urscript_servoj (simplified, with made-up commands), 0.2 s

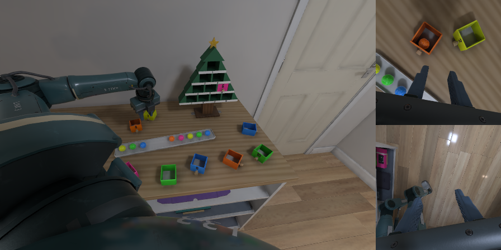R joints 19 125 -42 134 104 -56 36, 248 -420 118, -1 0 -100, -26 -97 1, 60. L joints 91 93 -97 110 -112 88 -78, 355 540 104, 5 34 -94, 99 -12 1, 36. Torso joints 405. Base. Head 41 41. Camera 93 55 491, 57 50 -66, 66 -75 0
right: servoj([0.3382, 2.1753, -0.7260, 2.3359, 1.8175, -0.9801, 0.6304])
right: rq_move(116)
left: servoj([1.5852, 1.6237, -1.6843, 1.9224, -1.9472, 1.5375, -1.3652])
left: rq_move(171)
set_torso([0.405])
set_base([0.000, 0.000, 0.0000])
set_head([0.7160, 0.7142])

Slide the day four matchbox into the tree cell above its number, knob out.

right: servoj([0.3391, 2.1763, -0.7268, 2.3368, 1.8176, -0.9797, 0.6302])
left: servoj([1.5603, 1.6137, -1.6664, 1.7292, -1.7854, 1.5524, -1.1304])
set_base([0.000, 0.000, 0.0001])
